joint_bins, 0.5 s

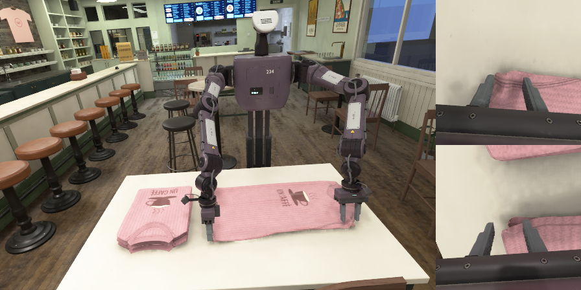R joints 75 13 -129 28 -40 20 31, 686 -262 34, 24 1 -97, -97 -6 -24, 44. L joints 81 33 -121 60 -44 2 -51, 618 293 43, 23 2 -97, 9 -100 0, 44. Torso joints 834. Base. Camera 1413 -145 752, -91 -8 -42, -5 100 -7

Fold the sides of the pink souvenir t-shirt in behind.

143 137 133 149 112 124 127 102 140 139 142 138 96 134 160 102 128 128 128 128
